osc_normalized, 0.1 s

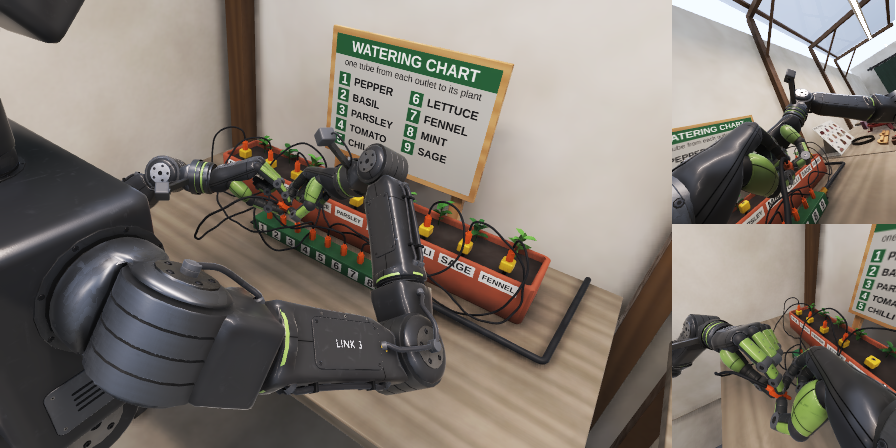R 455 -1 203, -49 44 -75, 68 73 -2, 6, tips 17 27 106, 20 50 107, 6 45 62, -10 43 56, -22 41 51. L 444 2 221, 30 -77 -57, -46 40 -79, 0, tips 15 -36 124, 16 -58 125, 6 -44 67, -9 -40 59, -21 -40 53. Base. Camera -101 -469 664, 70 45 -56, 58 -81 8

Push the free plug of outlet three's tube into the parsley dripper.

[0.000, 0.000, 0.000, 0.000, 0.000, 0.000, 0.96, 0.006, -0.006, 0.000, 0.000, 0.025, 0.019, 0.000, 0.000, 0.000, 0.000, 0.000, 0.000, 0.000, 0.000, 0.000, 0.000, 0.000, 0.000, 0.000, 0.000, 0.000, 1.00, 0.000, 0.000, 0.000, 0.000, 0.000, 0.000, 0.000, 0.000, 0.000, 0.000, 0.000, 0.000, 0.000, 0.000, 0.000, 0.000, 0.000, 0.000]
